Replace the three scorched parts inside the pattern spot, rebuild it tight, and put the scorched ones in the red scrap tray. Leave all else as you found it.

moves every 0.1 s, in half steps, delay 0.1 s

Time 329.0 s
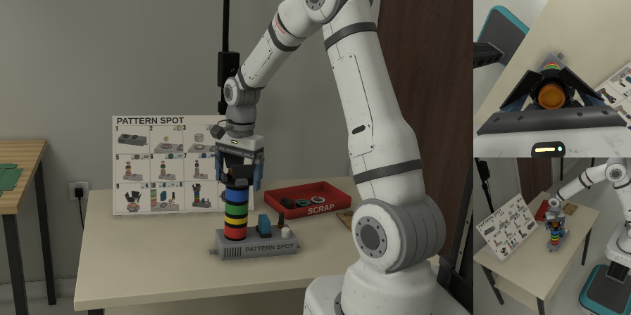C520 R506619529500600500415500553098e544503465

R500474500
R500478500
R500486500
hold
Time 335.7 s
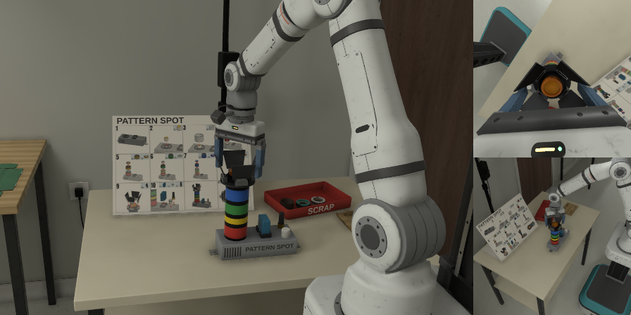C520 R506607529500600500415500553102e547500460

R500424500
R505442489
R516462471
R528474450
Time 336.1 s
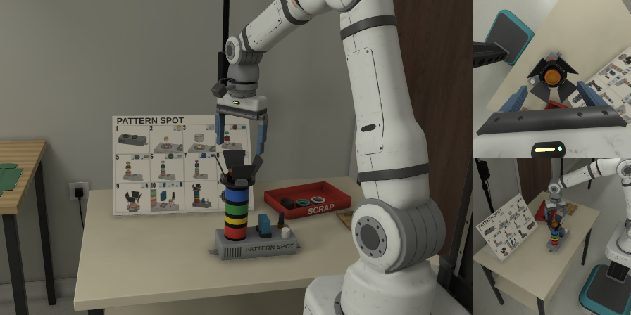C520 R508594527500600500415500553102e551497453

R539474432
R545472424
R545474421
R538478434
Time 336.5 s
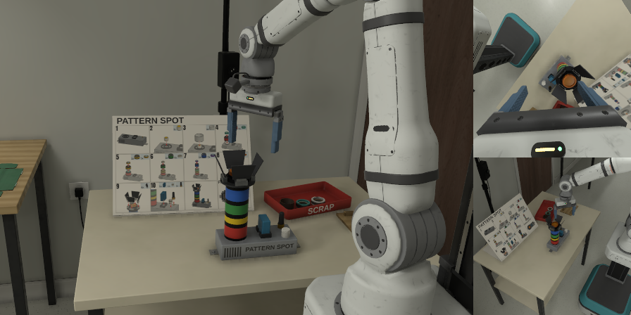C520 R516589512500600500415499553102e559492439

R527484451
R515490473
R507496490
hold
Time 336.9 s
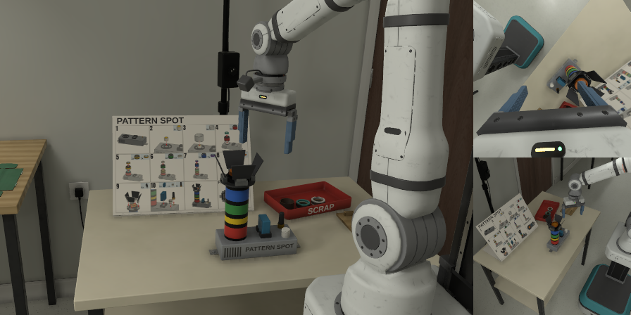C520 R520587505500600500415500553102e563491431

R500500500
hold
hold
hold
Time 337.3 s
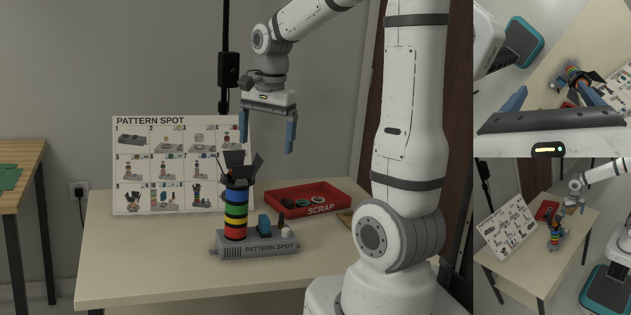C520 R520587505500600500415500553102e563491431

hold
hold
hold
hold
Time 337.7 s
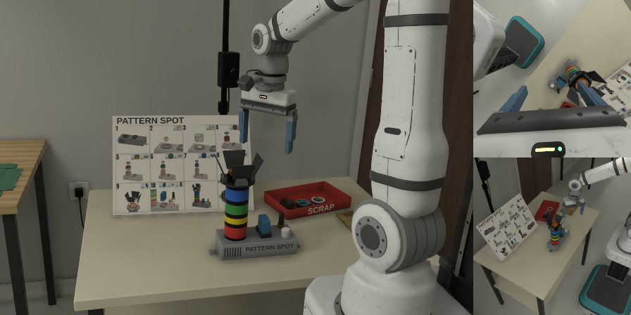C520 R520587505500600500415500553102e563491431

done
